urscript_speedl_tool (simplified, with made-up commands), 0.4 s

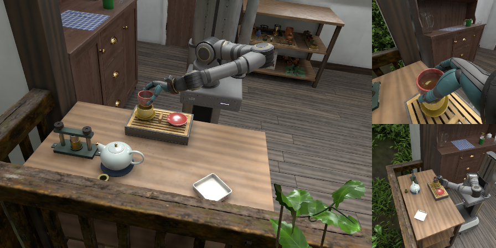R -107 625 969, -69 64 -34, -44 0 90, 61, tips 12 -1 105, 18 73 106, 3 73 106. Base. Camera 768, 6 61 79, 100 -9 0

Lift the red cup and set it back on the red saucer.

speedl(in_tool([0.000, 0.000, 0.000, 0.00, 0.00, 0.00]), a=5)
rq_move(107)
set_thumb([0.000, 0.000, 0.000])
set_index([0.000, 0.000, 0.000])
set_middle([0.000, 0.000, 0.000])
set_base([0.000, 0.000, 0.000])
